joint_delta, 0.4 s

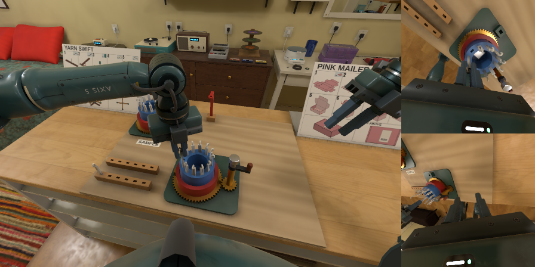R joints 125 84 -111 106 -63 90 38, 385 -367 245, 5 38 -92, -24 -89 -38, 34. L joints 94 20 -89 103 -85 90 -84, 404 16 172, 0 -3 -100, 22 -97 3, 9. Torso joints 394. Base. Head -6 43. Camera 112 -8 507, 73 -7 -68, -10 -100 0

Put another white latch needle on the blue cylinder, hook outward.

R500499500499500500500500 L467500474503461471501491 B500500500 E501500
